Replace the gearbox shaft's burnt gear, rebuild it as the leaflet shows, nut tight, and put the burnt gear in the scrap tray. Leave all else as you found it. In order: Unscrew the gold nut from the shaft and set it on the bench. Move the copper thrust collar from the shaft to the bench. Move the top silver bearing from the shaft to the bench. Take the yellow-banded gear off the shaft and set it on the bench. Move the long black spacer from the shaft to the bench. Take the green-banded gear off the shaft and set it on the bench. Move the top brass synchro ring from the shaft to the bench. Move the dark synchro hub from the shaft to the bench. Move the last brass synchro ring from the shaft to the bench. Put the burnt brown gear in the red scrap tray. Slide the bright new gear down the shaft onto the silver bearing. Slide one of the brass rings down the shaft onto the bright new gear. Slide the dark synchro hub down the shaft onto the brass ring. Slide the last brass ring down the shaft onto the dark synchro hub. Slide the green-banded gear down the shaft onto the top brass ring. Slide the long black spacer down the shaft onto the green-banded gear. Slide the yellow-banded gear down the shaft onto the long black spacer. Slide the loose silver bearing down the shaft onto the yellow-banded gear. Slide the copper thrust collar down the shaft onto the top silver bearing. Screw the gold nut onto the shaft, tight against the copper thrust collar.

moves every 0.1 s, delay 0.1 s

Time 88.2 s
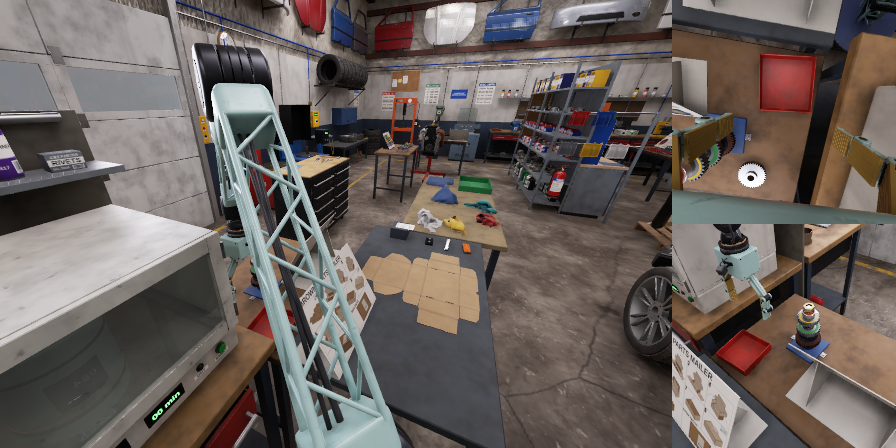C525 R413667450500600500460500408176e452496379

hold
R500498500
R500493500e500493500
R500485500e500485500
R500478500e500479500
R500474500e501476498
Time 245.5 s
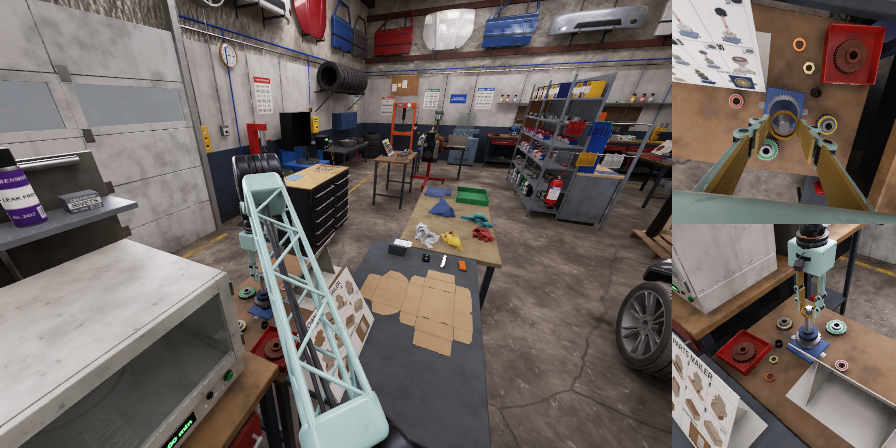C525 R406697507500600499460499408055e446549416

R501538500
R500525500501500500500
R500515500
R500507499
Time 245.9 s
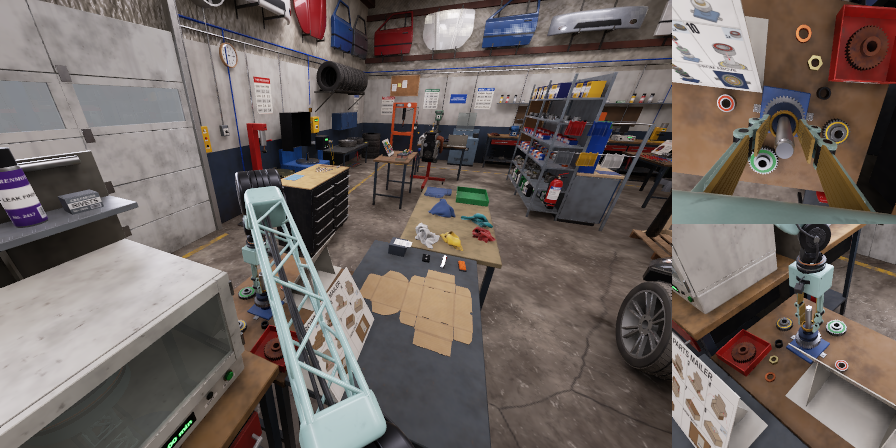C525 R406713507500600499461499408055e445560420

hold
hold
hold
hold
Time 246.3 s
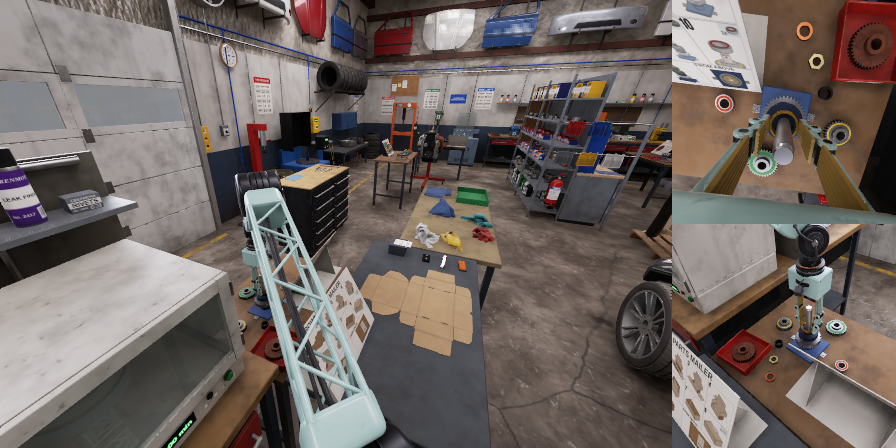C525 R406715507500600500461500408055e444560420

R501502501
R501504501
R500505500
R500504500
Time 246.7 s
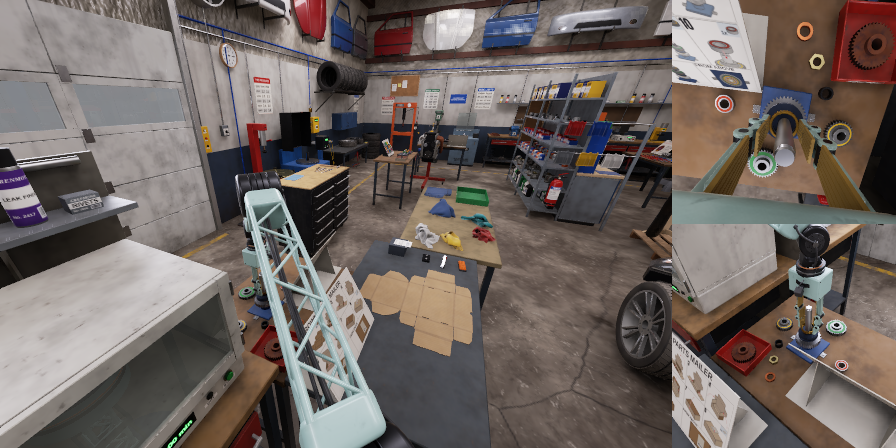C525 R406716507500600500461500408055e444561420

R500504500
R500504500
R500504500
R500504500
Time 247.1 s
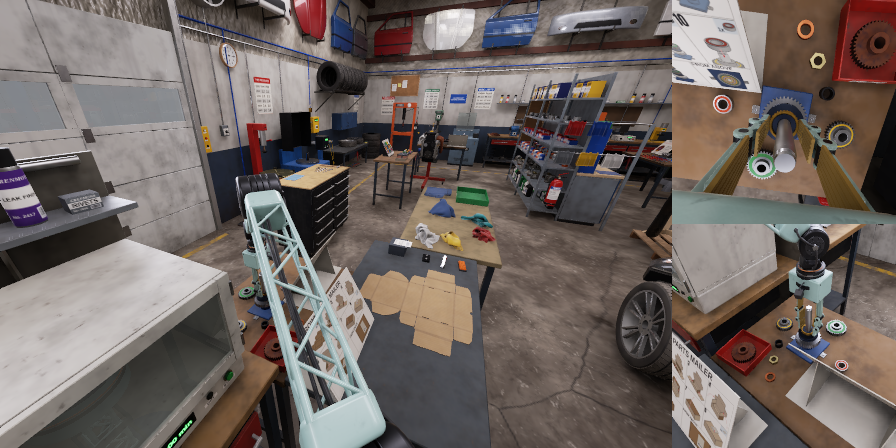C525 R406717507500600500461500408055e444562421

hold
hold
hold
R500501500
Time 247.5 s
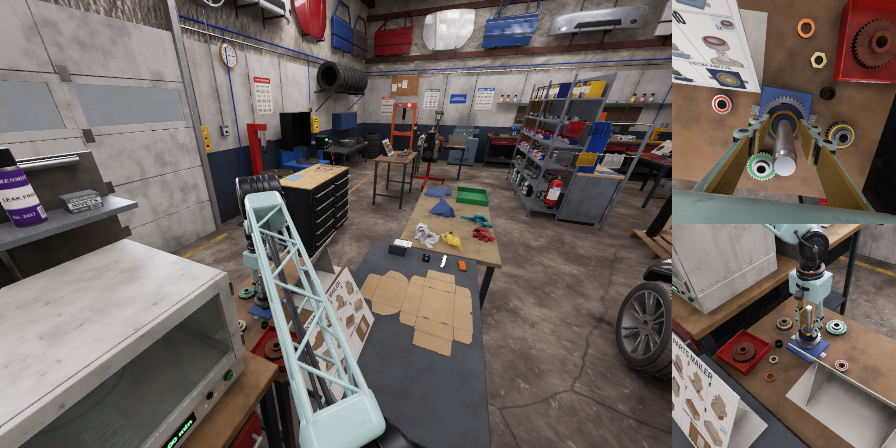C525 R406718507500600500461500408055e444563421

hold
hold
R500501500500500500515
hold
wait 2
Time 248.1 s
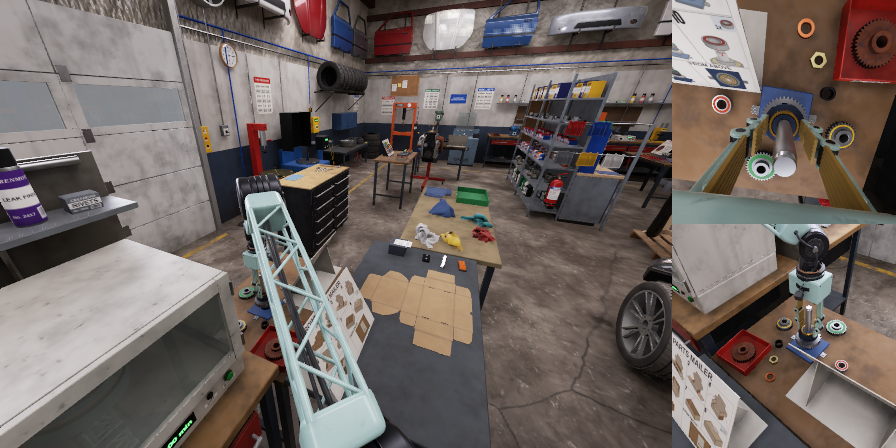C525 R406719507500600500461500408069e444563421

hold
hold
R500494500
R500486500
R500472500
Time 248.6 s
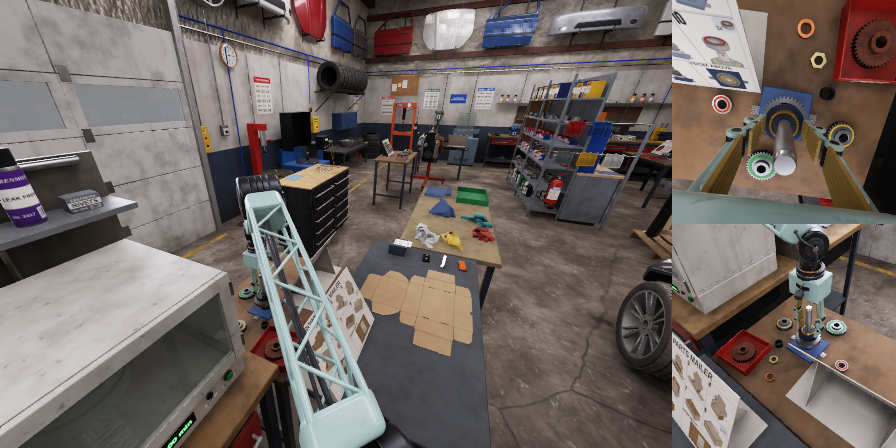C525 R406717507500600500461500408071e444563421

R500461500
R500451500
R500447500
R500446500
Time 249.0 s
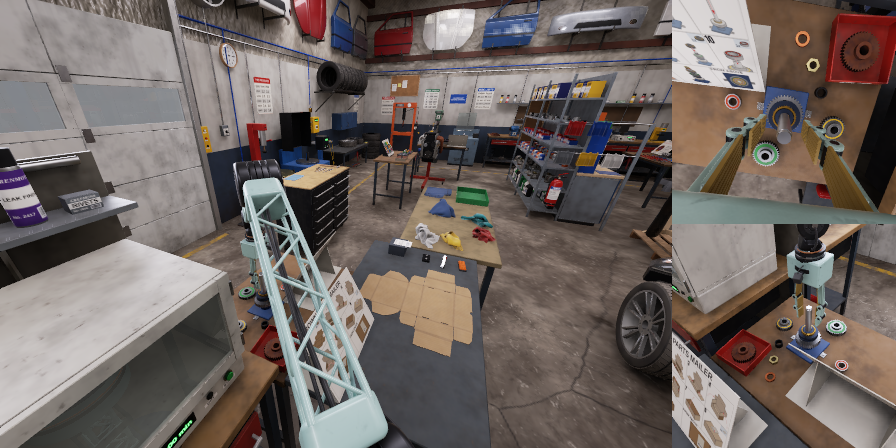C525 R406700507500600501461501408071e446552417

R499448501499500500540
R493457506499502501540
R485469512500505502540
R472485522501509503540
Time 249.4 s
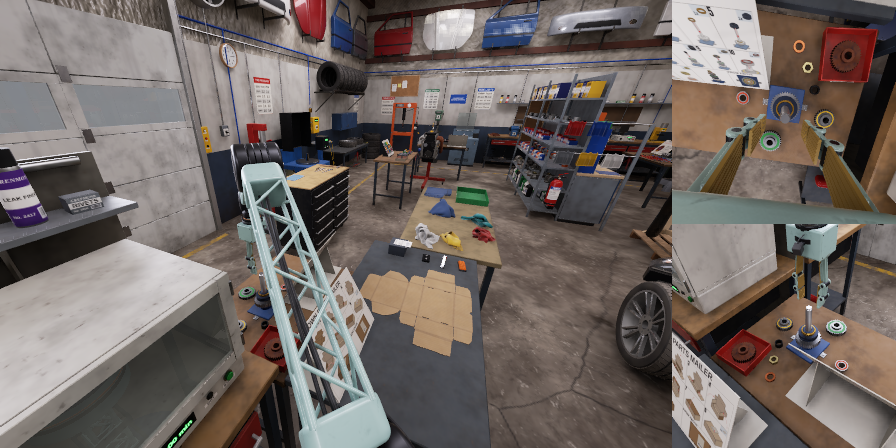C525 R404680509498600501459500409074e448540413

R462498529502513505534
R458512533503514506500
R459523532504513507500
R463533528505512506500
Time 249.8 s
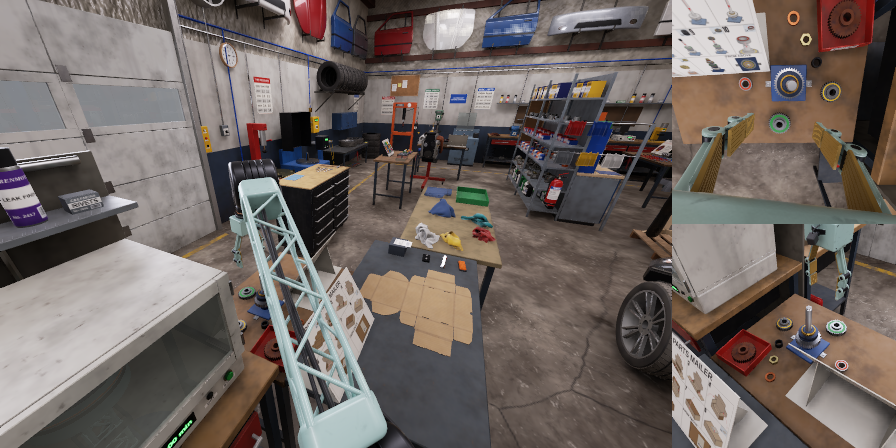C525 R389680520493600504443499418114e443552416

R468542525506510506500
R474548520506508505500
R479552517505507504500
R484555512504505504500
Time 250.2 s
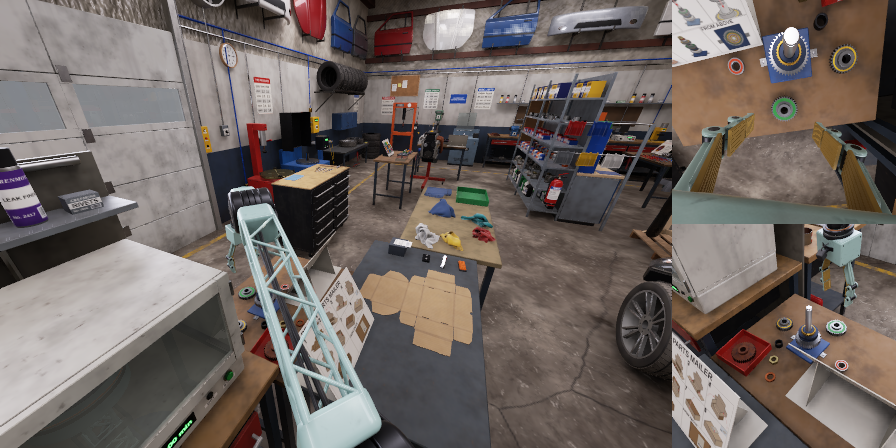C525 R377697529489599509432500426114e437573420

R488557509504504503500
R492555507
R493554505503501502500
R496547503
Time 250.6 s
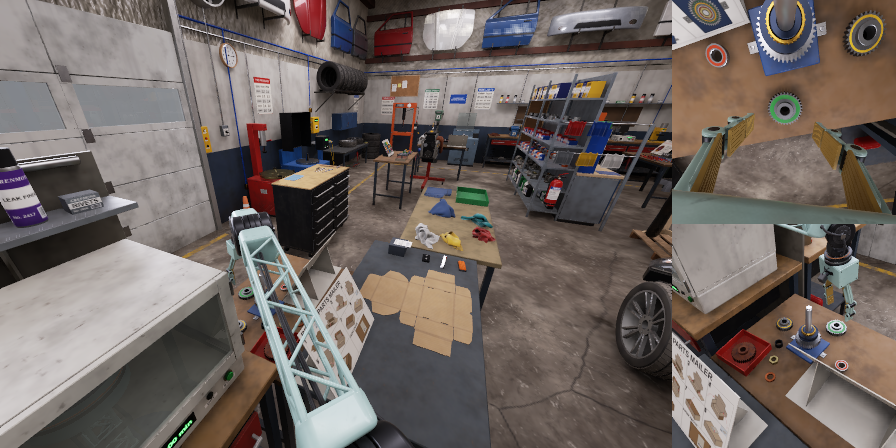C525 R373719533488599512429500430114e434594423

R498536502502501502500
R498524501
R499516500
R499507500
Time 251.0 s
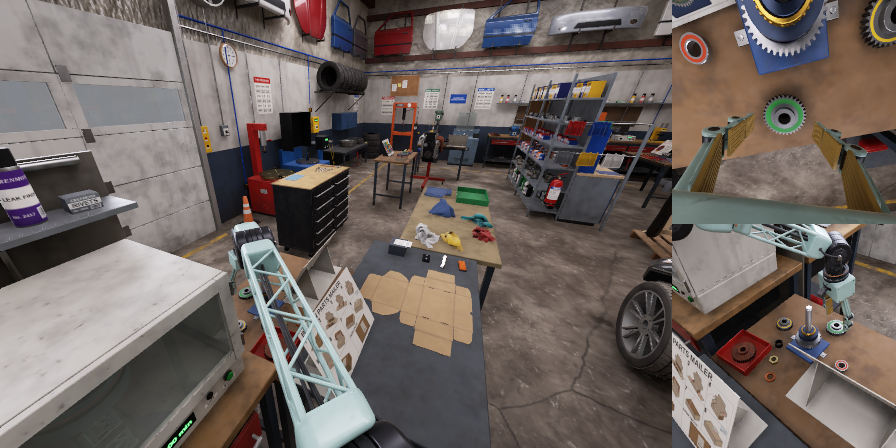C525 R372733533486598513428499430114e434607423

R500502501
hold
hold
R500505500
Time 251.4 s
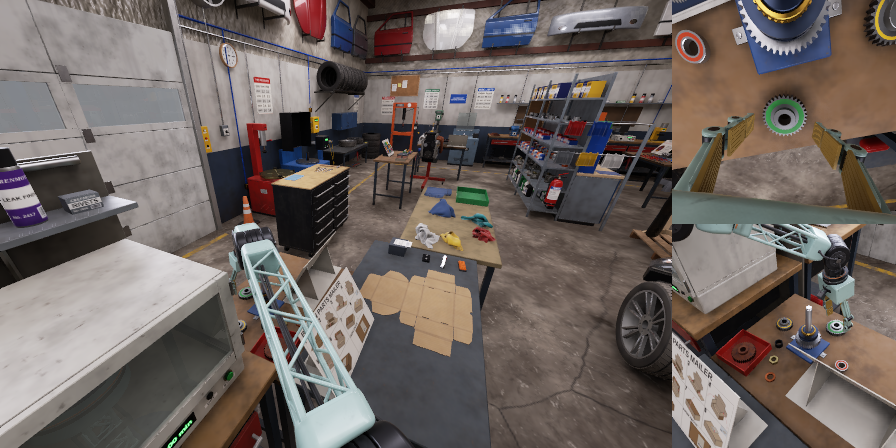C525 R372734533486598514428500430114e434607424

R500511500
R500518500
R500521500
R500518500
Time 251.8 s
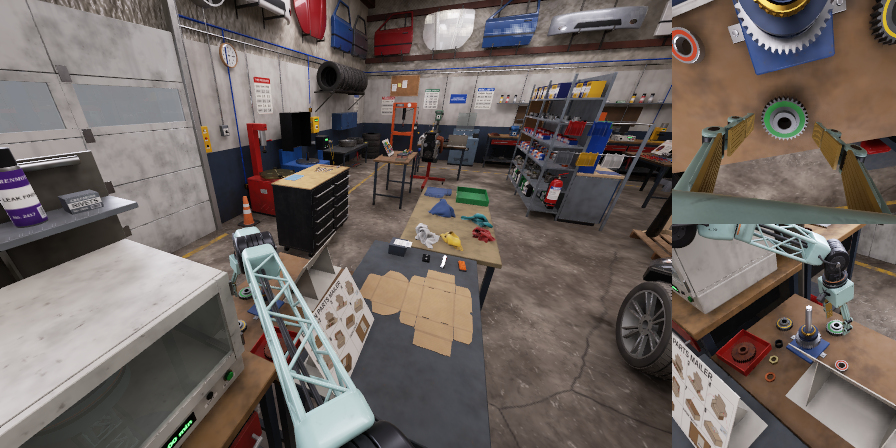C525 R372739533486598514428500430114e434611424

R500511500
R500504500
hold
hold
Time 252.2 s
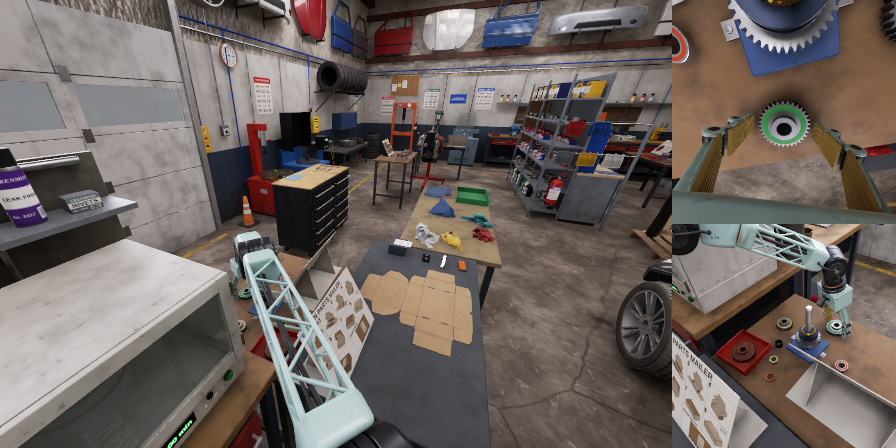C525 R372743533486598514428500430114e434616424

R500500500500500500466
hold
hold
hold
hold
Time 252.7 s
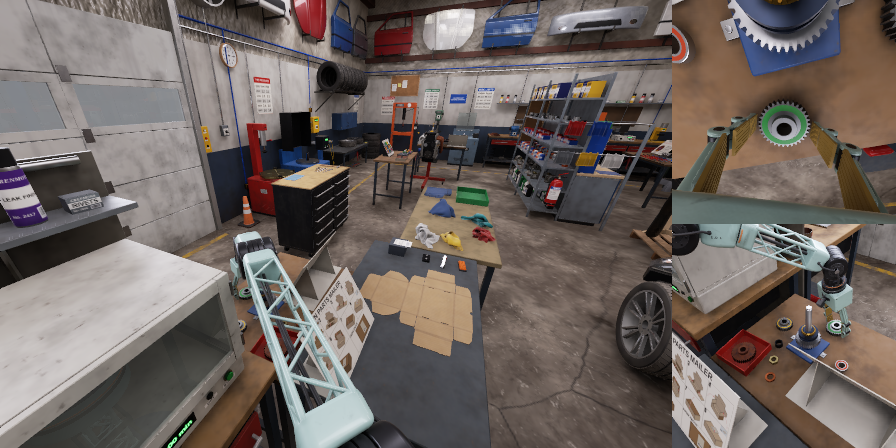C525 R372743533486598514428500430098e434616424

hold
hold
hold
R500494500
R500487500
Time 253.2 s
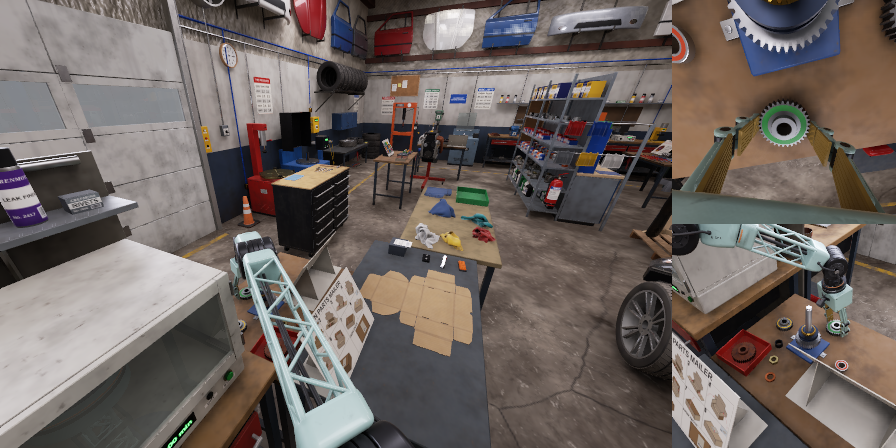C525 R372743533486598514428500430093e434616424

R500471500
R500456500
R502441499500499500500
R505437496499498499500
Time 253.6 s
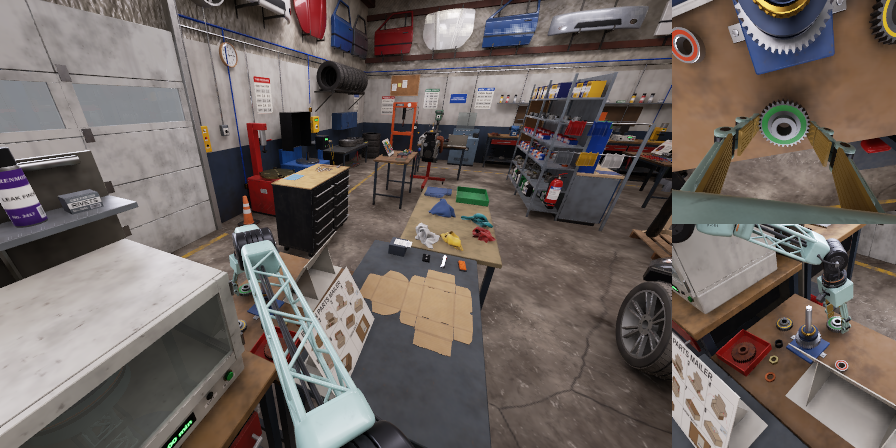C526 R372734533486598515428500430093e434605423

R509436493499497499500
R514439489499496499500
R519443485499494500500
R524444481498492500500
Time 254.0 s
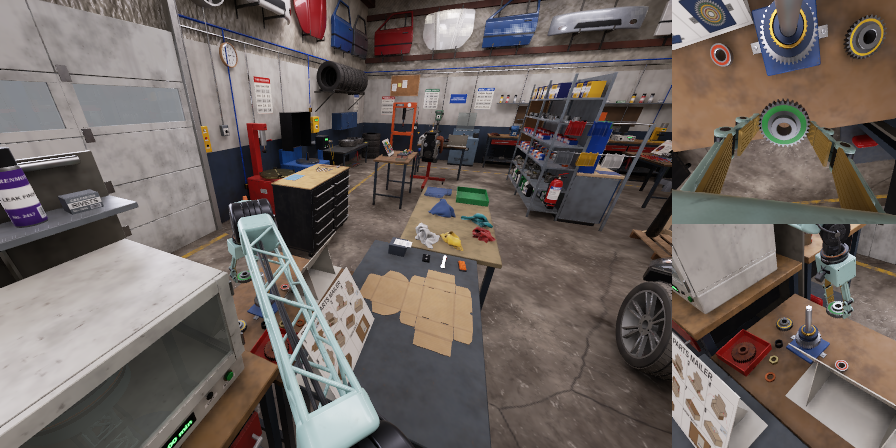C526 R376710530485598515431501427093e436579421

R529449478498491499500
R533454475498489498500
R536460472498488499500
R539466469497487499500
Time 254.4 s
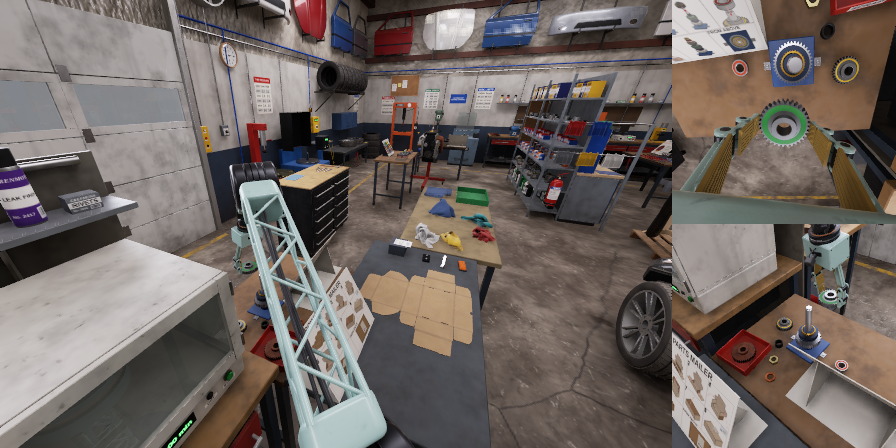C525 R387690522483598514441502419093e444550416

R538473471497488499500
R533482475497489498500
R524498481497492498500
R515512488498495498500
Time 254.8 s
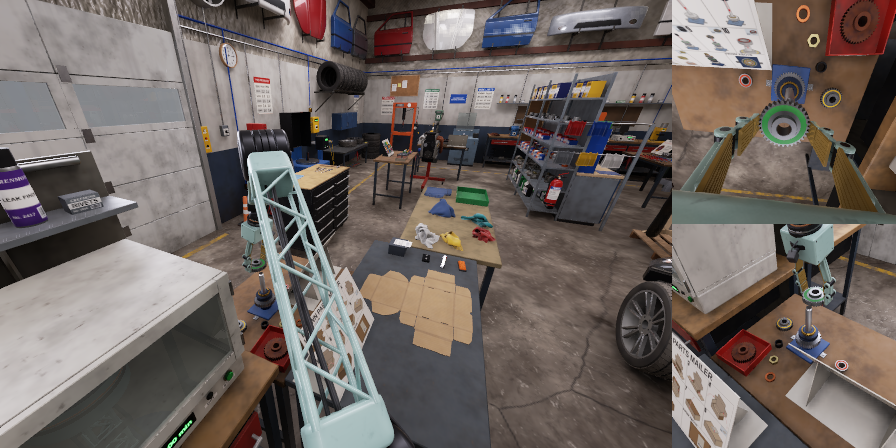C525 R402679510481598511456501410093e454531410

R507516495
R502511498499499499500
R501503500
hold
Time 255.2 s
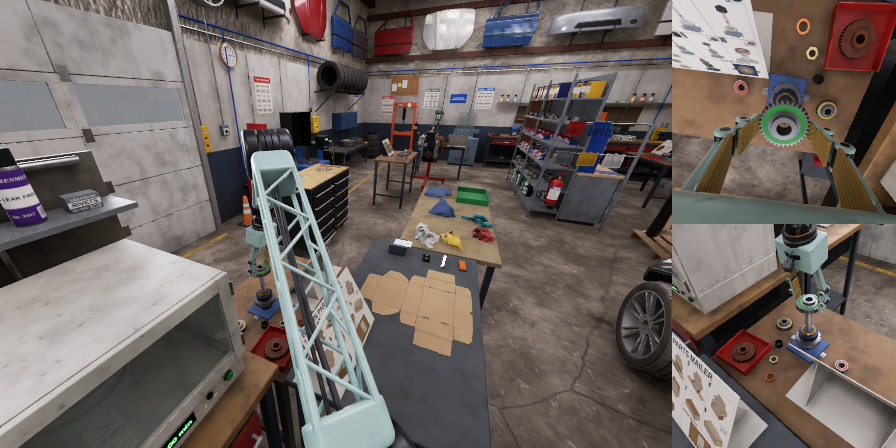C525 R406685507482598508460500408093e456532411

hold
R500496499
hold
hold
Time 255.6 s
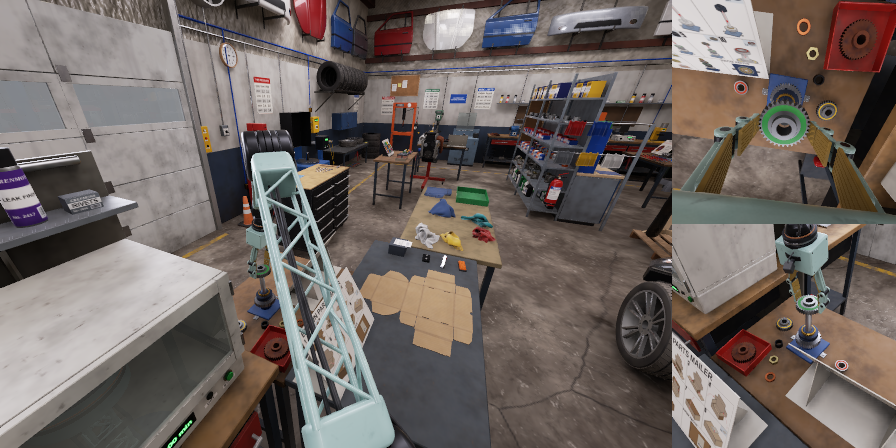C525 R406686507482598508461500408093e456533411

R500498500
R500501500
R501503500
R501503499
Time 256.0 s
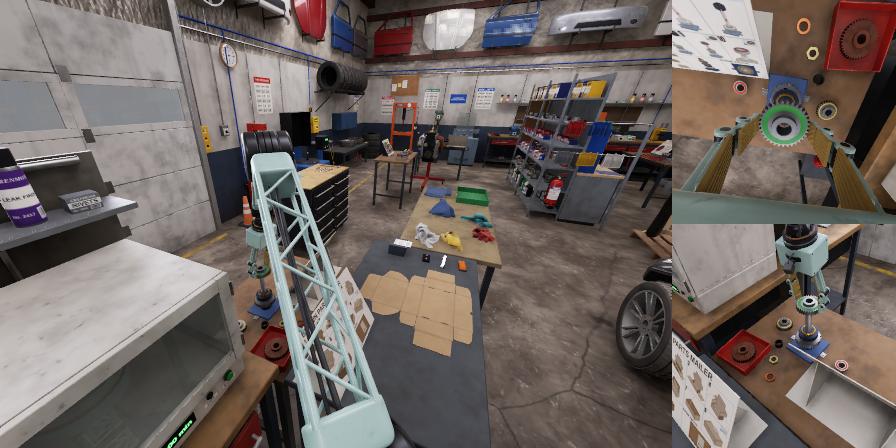C525 R406687507482598508461500408093e455533412

R501502499
R500502500
R500502500
R500503500
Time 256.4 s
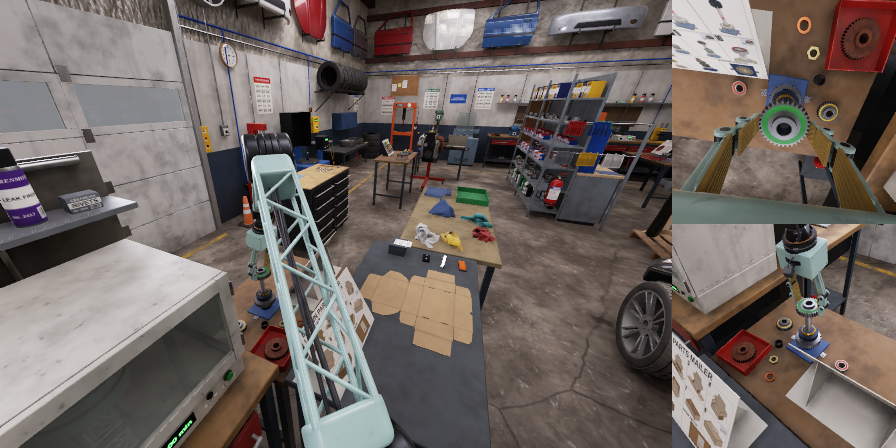C525 R406689507482598508461500408093e455534412

R500502499
hold
hold
hold
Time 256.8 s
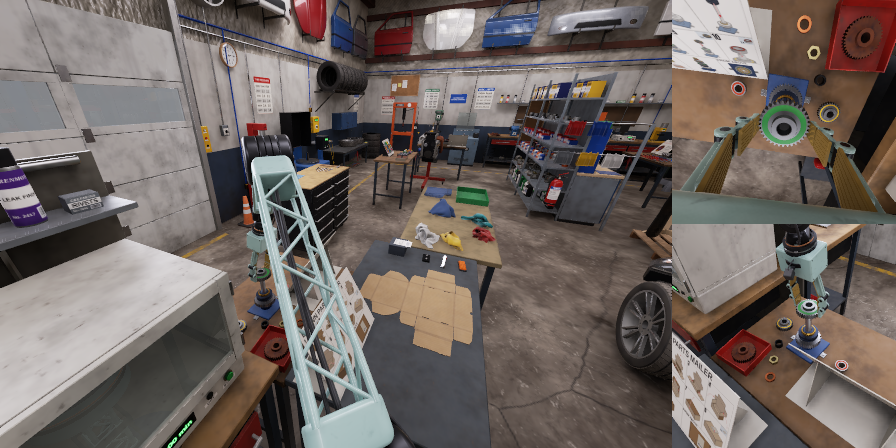C525 R406691507482598508460500408093e455536413

hold
R501503500
R501510500
R500523500
R500532500500500500500
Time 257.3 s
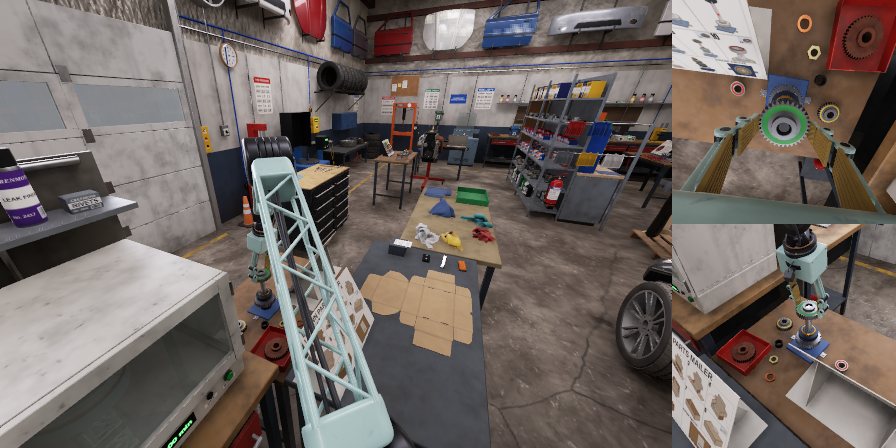C525 R406693507482598508461500408093e455537414

R500538500
R501539500
R501531499
R501520500
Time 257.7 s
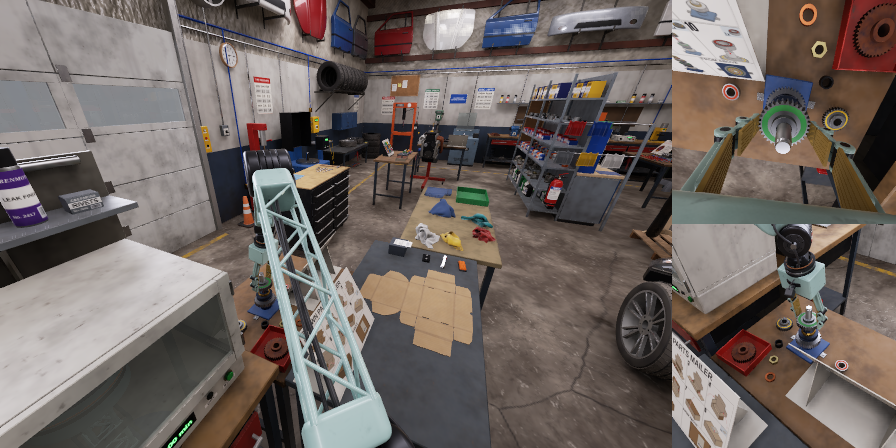C526 R406708507482598509460501408093e453546418

R500510499
R501507500500500501515
R500501500
hold
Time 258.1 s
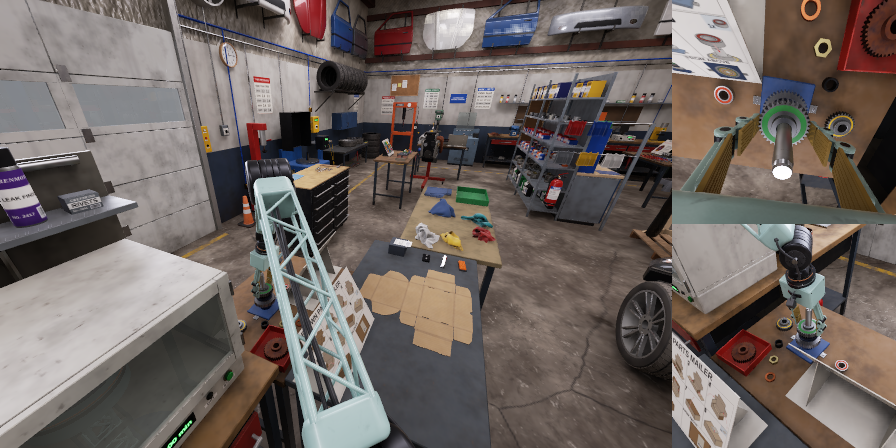C525 R406715507482598508461500408093e453552420

hold
hold
hold
R500494500
R500486500
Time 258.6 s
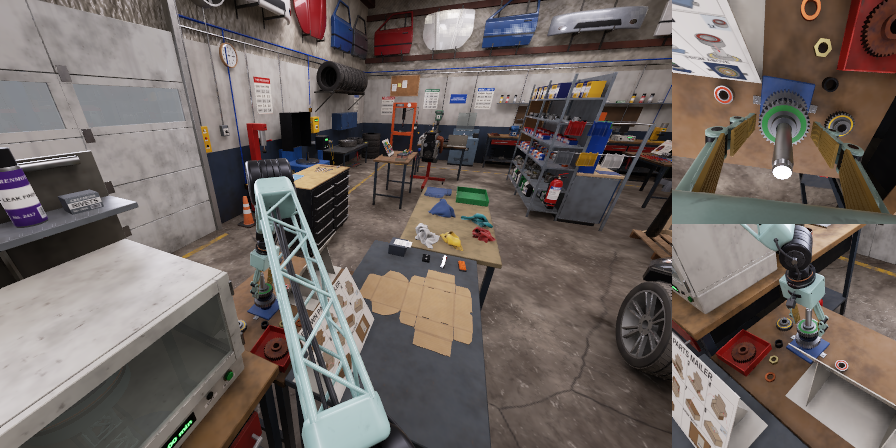C525 R406715507482598507461500408108e453552420

R500471500
R500459499
R500448499
R500444499500500499460
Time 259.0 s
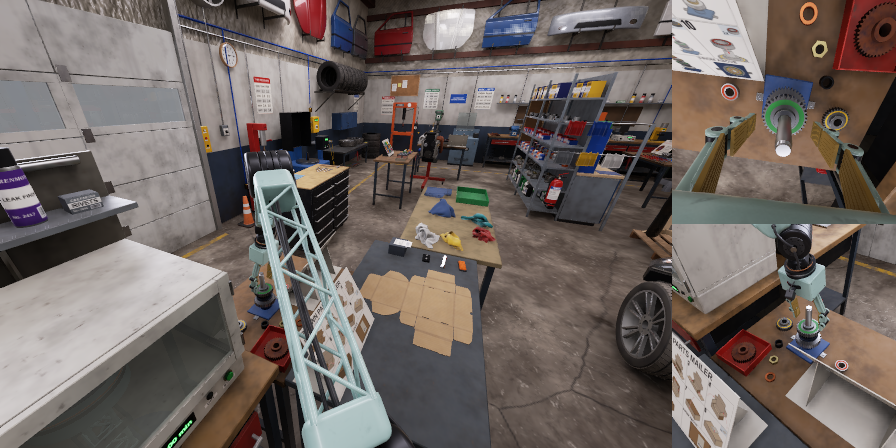C525 R406705507481598508461500408108e454544417

R500447499499501499460
R501453496498503499460
R502468491498507498462
R503482485498510497500
